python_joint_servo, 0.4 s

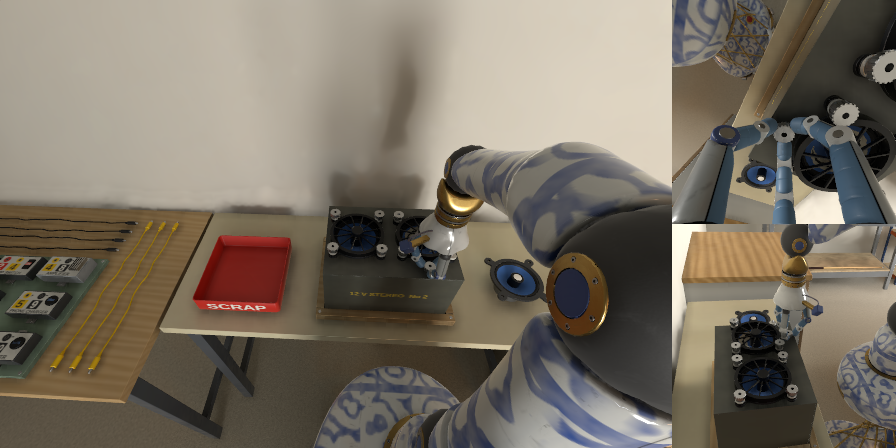R joints 10 0 5 121 0 59 -5, 391 -29 197, 0 0 -100, 100 0 0, 19, tips 0 -17 146, 15 8 146, -15 9 146. Torso joints 486. Base. Camera 20 155 711, 69 4 -73, 5 -100 0
arm.servo_j([0.178, -0.003, 0.086, 2.111, 0.005, 1.031, -0.093])
arm.gripper.move(0.019)
arm.move_thumb(0.000, -0.017, 0.146)
arm.move_index(0.015, 0.008, 0.146)
arm.move_middle(-0.015, 0.009, 0.146)
torso.move(0.486)
base.move(0.000, 0.000, 0.000)

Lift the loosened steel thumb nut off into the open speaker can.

arm.servo_j([0.177, 0.004, 0.086, 2.121, 0.005, 1.014, -0.095])
arm.gripper.move(0.018)
arm.move_thumb(0.000, -0.018, 0.146)
arm.move_index(0.015, 0.008, 0.147)
